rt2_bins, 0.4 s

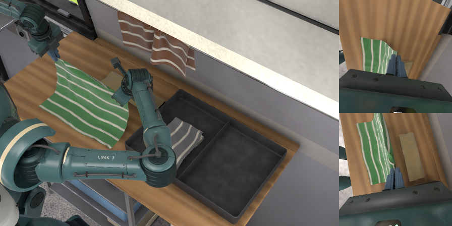R 456 -153 152, 19 52 -84, 98 -2 20, 2. L 445 147 158, 20 0 -98, 98 -1 20, 3. Base. Camera -254 -878 1290, 50 38 -78, 60 -80 0

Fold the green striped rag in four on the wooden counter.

0 130 124 110 112 117 171 255 125 125 109 129 134 129 252 128 128 128
